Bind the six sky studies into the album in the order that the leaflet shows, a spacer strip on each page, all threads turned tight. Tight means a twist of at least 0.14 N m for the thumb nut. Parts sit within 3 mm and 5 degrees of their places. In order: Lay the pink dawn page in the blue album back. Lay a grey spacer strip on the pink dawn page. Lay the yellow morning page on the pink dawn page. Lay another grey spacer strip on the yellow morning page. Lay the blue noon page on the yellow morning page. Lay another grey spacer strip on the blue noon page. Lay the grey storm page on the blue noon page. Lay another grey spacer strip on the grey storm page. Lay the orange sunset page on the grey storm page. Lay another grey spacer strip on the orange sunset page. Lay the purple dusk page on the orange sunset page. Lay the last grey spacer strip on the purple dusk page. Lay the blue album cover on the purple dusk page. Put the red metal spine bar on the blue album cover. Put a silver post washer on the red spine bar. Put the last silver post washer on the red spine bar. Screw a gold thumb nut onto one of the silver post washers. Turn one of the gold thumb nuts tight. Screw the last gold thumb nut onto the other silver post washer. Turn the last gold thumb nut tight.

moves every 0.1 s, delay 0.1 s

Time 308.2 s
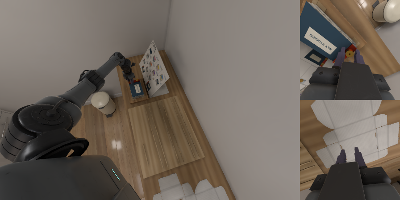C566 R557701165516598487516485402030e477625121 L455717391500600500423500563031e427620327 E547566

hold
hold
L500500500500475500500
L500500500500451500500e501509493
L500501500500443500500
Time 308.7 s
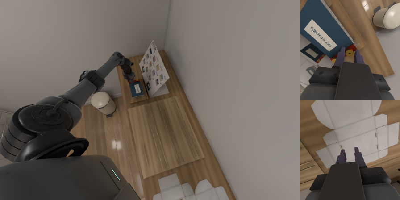C566 R557701165516598487516485402030e477625121 L455716391500600500414500551031e427620327 E547566

L499501500500442500500
L500500500500442500500e501512490
L500500500500443500500
L500501499500443500500
L500500500500443500500
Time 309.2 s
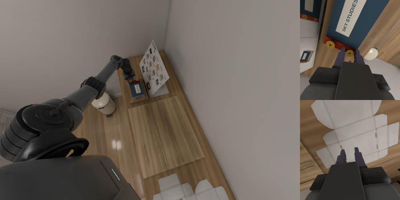C566 R557701165516598487516485402030e477625121 L455717391500600500422500438031e428626322 E547566

L500500501500442500500e506516485
L500500500500442500500
L500501499500443501500
L500500500500443501500
L501500501500443500500
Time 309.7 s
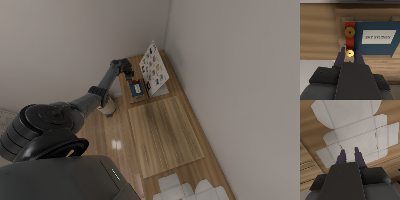C566 R557701165516598487516485402030e477625121 L455717391500600500521500402031e431634314 E547566

L500500500500443500500
L500500500500442500500
L500500500500443501500
L500500500500443501500
L500500500501443500500
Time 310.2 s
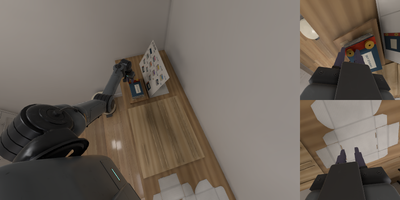C566 R557701165516598487516485402030e477625121 L455717391500600500593499464031e437640306 E547566

L500500500501443500500
L501500500500443501500
L501500501500443501500
L500500500500443500500
L499500500500443500500
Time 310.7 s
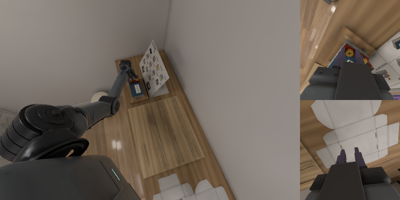C566 R557701165516598487516485402030e477625121 L455716391500600500574500567031e444641304 E547566

L500500500500443501500
L500500500500443501500
L500500500500442500500
L500500500500443500500
L500500500500443501500
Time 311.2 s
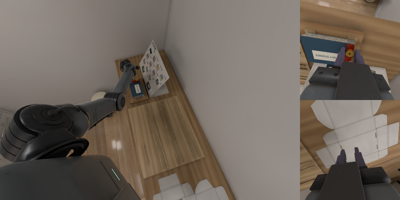C566 R557701165516598487516485402030e477625121 L455717391501600500462500593031e452637308 E547566

L500500500499443501500
L500499500499443500500
L500499501500443500500
L500500500500447501481e507487510
L500500499500467501500
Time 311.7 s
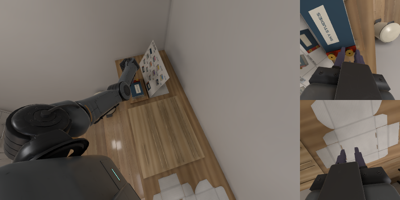C566 R557701166516598488516485402030e477625121 L455717391501600500402501519031e460627316 E547566

hold
L500500500500499500500
hold
hold
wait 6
L499500501
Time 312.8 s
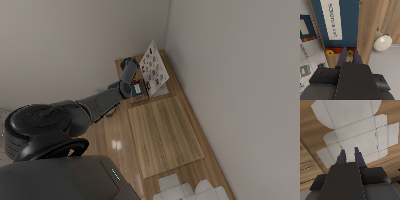C566 R557701165516598487516485402030e477625121 L455717391500600500400500490022e461626317 E547566

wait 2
L499500501500524500500
L499500501500549500500
L499500501500558500500
L499500501500558500500e487517486
L499500501500558500500
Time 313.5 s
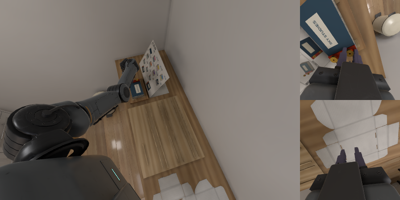C566 R557701165516598487516485402030e477625121 L455717391500600500411500546022e459630314 E547566

L500500501500559500500
L500500501500559500500
L500500501500558500500
L500500501500559500500
L500500501500559500500
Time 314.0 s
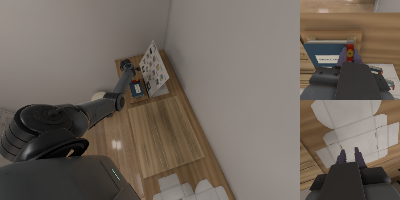C566 R557701165516598487516485402030e477625121 L455717391500600500501500600022e451638307 E547566

L500500501500558500500
L500500501500558500500
L500500500500559500500
L500500500500559500500
L500500500500558500500
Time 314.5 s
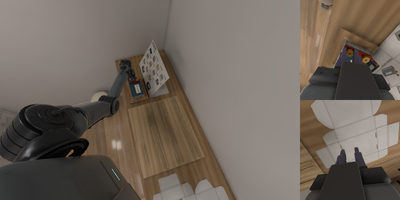C566 R557701165516598487516485402030e477625121 L455717391500600500590500544022e443641304 E547566

L499500500500558500500
L499500500500559500500
L499500500500559500500
L499500500500559500500
L499500500500558500500e485488517
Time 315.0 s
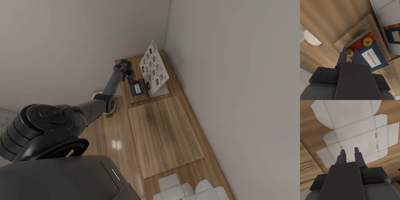C566 R557701165516598487516485402030e477625121 L455717391500600500579500439022e437640307 E547566

L499500500500558500500
L499500501500559500500
L499500501500558500500
L499500501500558500500
L499500501501558500500
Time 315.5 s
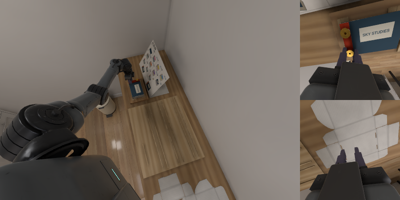C566 R557701165516598487516485402030e477625121 L455717391501600500481500402022e430632316 E547566

L499500501501558500500
L499500501500558501500e497488510
L499500501500559500500
L499500501501559500500
L499500501501558500500
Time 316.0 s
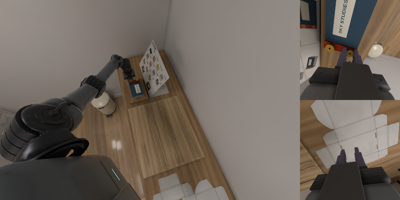C566 R557701165516598487516485402030e477625121 L455717391500600499404500473022e428624323 E547566

L499500501500558500500
L499500501500554500510
L499500501501534500509
hold
L500500501500502500500
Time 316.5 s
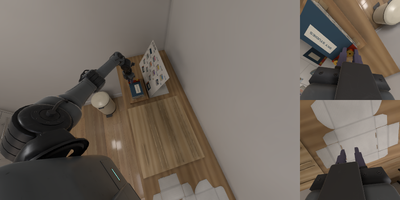C566 R557701165516598487516485402030e477625121 L455717391500600500421500562022e427620327 E547566

L500500501
hold
hold
hold
hold
L500500500500476500500e500506495
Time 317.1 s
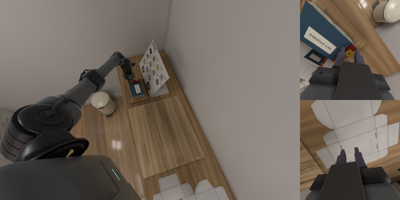C566 R557701165516598487516485402030e477625121 L455717391500600500423500563031e428619327 E547566

L500500500500451500500
L500501499500443500500
L500500500500443500500
L500500500500442500500
L500500500500442500500e502513489
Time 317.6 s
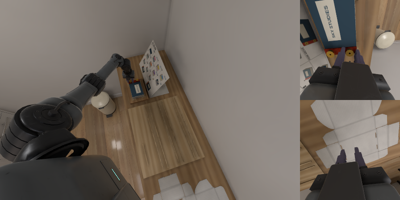C566 R557701165516598487516485402030e477625121 L455717391500600500400500499031e427624324 E547566

L501500500500442500500
L500500499500443500500
L500500500500443501500
L500501500500442501500e508516485
L501500500500442500500
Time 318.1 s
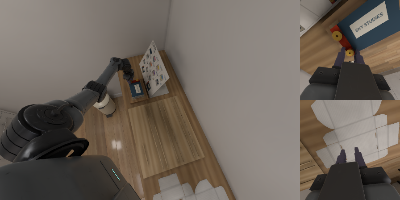C566 R557701165516598487516485402030e477625121 L455717391500600500456500410031e429631318 E547566

L500501499500443500500
L500500501500443500500
L500500500500443500500
L500500500500443500500
L500500500500443501500
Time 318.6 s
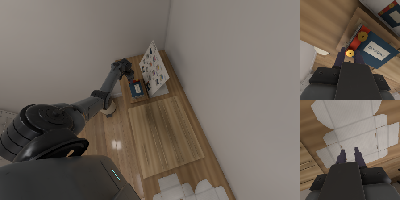C566 R557701165516598487516485402030e477625121 L455717391501600500561499421031e435638309 E547566

L500500501500443501500
L500500500501443501500
L500500500501443501500
L501500500500443500500
L501499501500443500500
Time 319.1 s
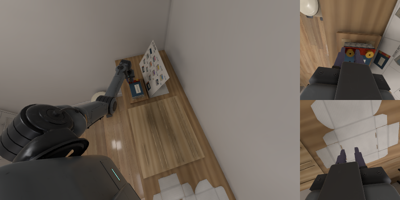C566 R557701165516598487516485402030e477625121 L455717391500600500596500529031e441641304 E547566

L500500500500443501500
L499500500500443501500
L500500500500443500500
L500500500500443500500
L500500500500443501500
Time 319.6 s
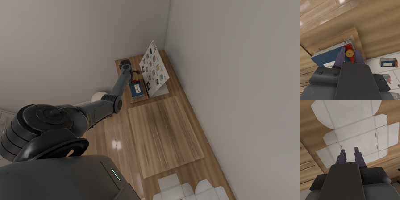C566 R557701165516598487516485402030e477625121 L455717391501600500517500599031e449639306 E547566

L500500500500443501500
L500500500500443501500
L500500500500443501500
L500500500500443500500
L500500500500443500500
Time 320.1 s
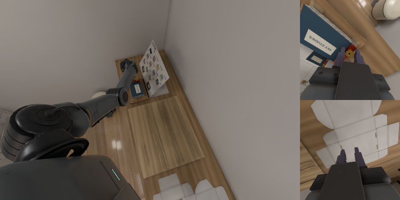C566 R557701165516598487516485402030e477625121 L455717391500600500420500559031e458632313 E547566

L500500500499446500481e506485512
L500499500499467501500
L499500500500489501500
L500500500
hold
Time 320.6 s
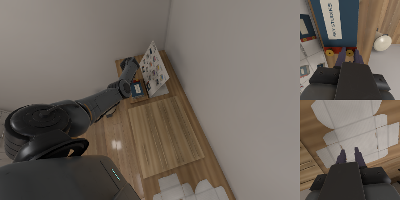C566 R557701165516598487516485402030e477625121 L455717391500600500401500490023e461626317 E547566

hold
hold
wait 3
L500500500500525500500
L499500500500550500500
L499500501500558500500
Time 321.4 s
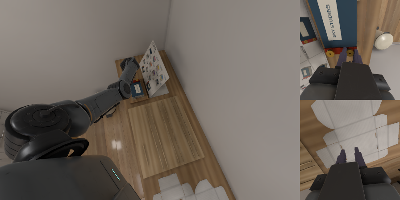C566 R557701165516598487516485402030e477625121 L455717391500600500400500505022e460627316 E547566

L499500501500558500500e487518486
L499500501500558500500
L499500501500559500500
L499500501500559500500
L499500501500559500500
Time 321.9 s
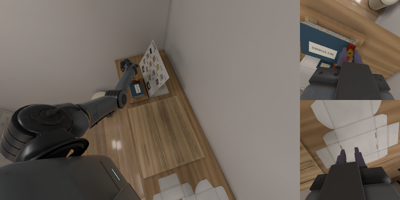C566 R557701165516598487516485402030e477625121 L455717391500600500460500592022e454635309 E547566

L499500501500558500500
L499500501500558500500
L499500501500559500500
L499500501500559500500
L499500501501559500500
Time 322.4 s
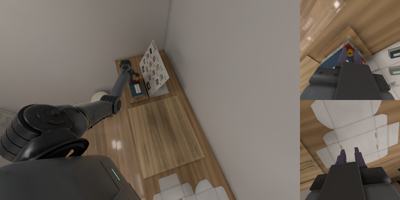C566 R557701165516598487516485402030e477625121 L455717391500600500556500583022e446640304 E547566

L499500501501558500500
L499500501500558500500
L500500501500559500500
L500500501500559500500
L500500501500559500500e485491513
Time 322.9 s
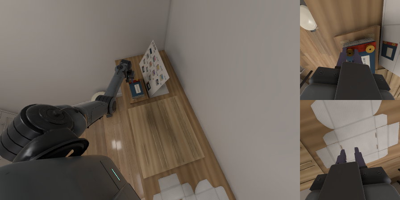C566 R557701165516598487516485402030e477625121 L455717391500600500597500475022e439641305 E547566

L500500501501559500500
L500500501500558500500
L500500501500558500500
L500500501500559500500
L500500501500559500500
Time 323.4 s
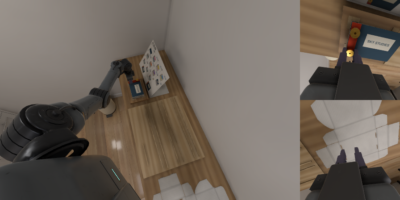C566 R557701165516598487516485402030e477625121 L455717391500600500531500405022e432635313 E547566

L500500501500558500500
L500500501500558500500
L500500501500559500500
L500500500500559500500
L500500500500556500500e498491508
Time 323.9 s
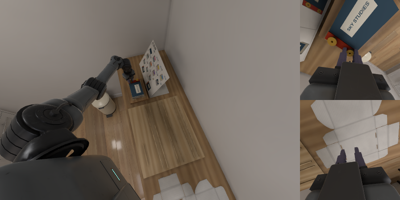C566 R557701165516598487516485402030e477625121 L455717391500600500428499430022e428626322 E547566

L500500500500544500500
L500500500500531500500
L499500500500517500500
hold
hold
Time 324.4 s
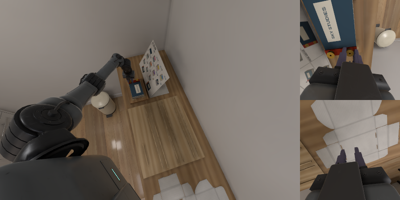C566 R557701166516598487516485402030e477625121 L455717391500600500400500505024e427623325 E547566

L499500500500501500510
L499500500500501500507
hold
hold
L500500500
hold
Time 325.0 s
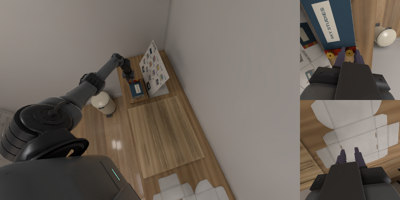C566 R557701165516598487516485402030e477625121 L455717391500600500400500506030e427623325 E547566

hold
hold
L500488500500500500539
L500475498
L498471489
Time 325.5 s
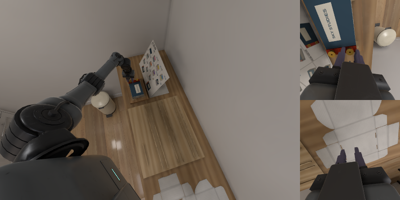C566 R557701165516598487516485402030e477625121 L455713391500600500400500506031e426623325 E547566

L497475479
L496484476
L497489483500500500500e481499495
L498493484e473483506
L496495481499500500500e472481506
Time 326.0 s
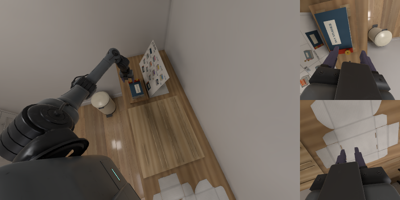C566 R557701165516598487516485402030e477625121 L454703383500600501400500506069e416625321 E547566

L495497479e479490499
L497496477e481494496
L496491469e472489495
L493488461e465481496
L494491464e470478498
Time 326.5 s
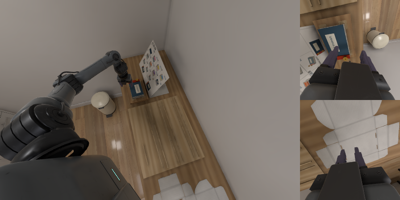C566 R557701165516598487516485402030e477625121 L452700370500600501400500506070e401618320 E547566

L496494474e480480500
L498495484e488485502
L499497491e494490502
L499499496
L500500499
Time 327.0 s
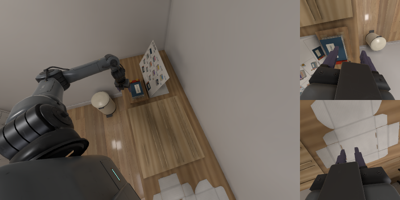C566 R557701165516598487516485402030e477625121 L450696357500600501400500506070e390609320 E547566

hold
hold
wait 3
L507504513499497500466e511501508
L514509527499495500500e524503515
L521512541500492500500e537509516
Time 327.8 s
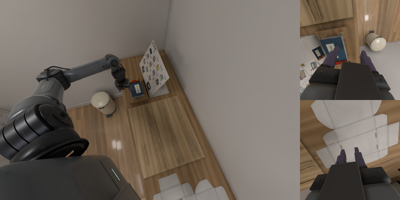C566 R557701165516598487516485402030e477625121 L451698359500600500400500504070e392609321 E547566

L524514548501490500500
L525515548501490500500
L523515545500490500500
L520514541500491500500
L517513534501493500500
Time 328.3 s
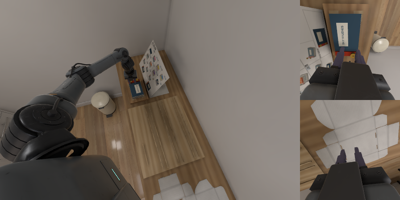C566 R557701165516598487516485402030e477625121 L463705383500600499401500487036e419614330 E547566

L513512526501495501500
L508509517501497501500
L504505509501498500500
hold
L500501501
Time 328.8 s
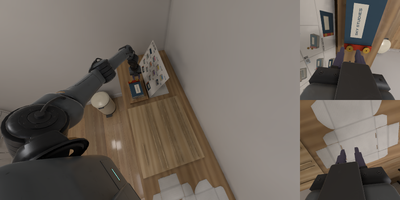C566 R557701165516598487516485402030e477625121 L469710395500600499402500479036e444609334 E547566

hold
hold
hold
hold
hold
L500507500e508501499
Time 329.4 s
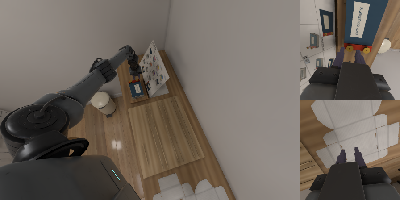C566 R557701165516598487516485402030e477625121 L469710396500600500402500478036e444609334 E547566

L500514500e516500498
L501514500e516499498
L500511500e510499498
L499508501e504501498
L499506500
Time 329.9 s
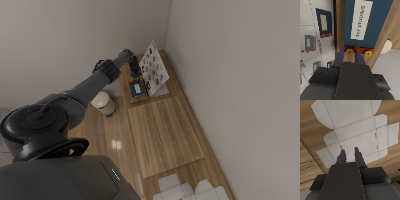C566 R557701165516598487516485402030e477625121 L469715396500600499402500478036e450608333 E547566

L500504500
hold
L500500500
L500500500500500500476
hold
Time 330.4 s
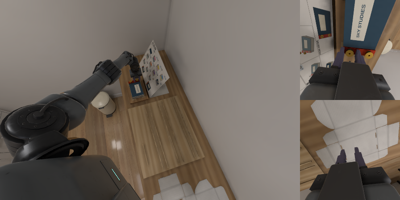C566 R557701165516598487516485402030e477625121 L469717395500600500402500478036e450609333 E547566

L500500500
hold
hold
hold
hold
